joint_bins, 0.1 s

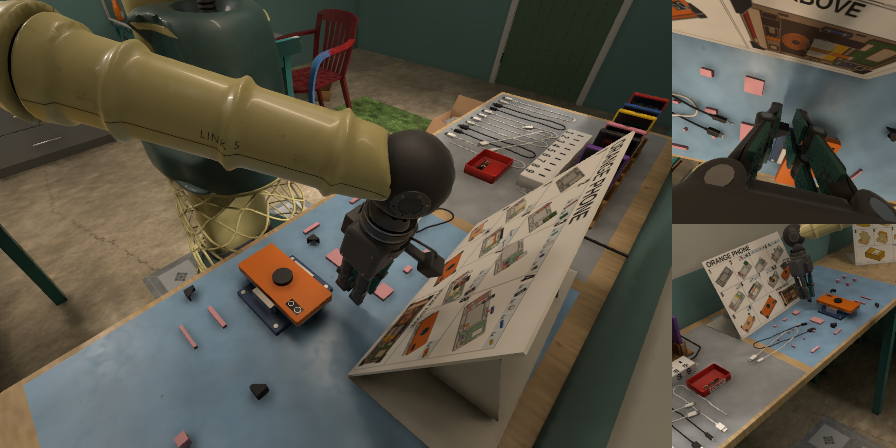R joints 128 34 48 94 -49 -83 41, 738 -202 70, -26 0 -97, -1 -100 0, 17. Torso joints 420. Base. Camera 947 -449 480, -53 52 -67, 70 71 -1

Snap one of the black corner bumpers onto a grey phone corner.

130 132 127 130 127 127 126 21 128 128 128 128
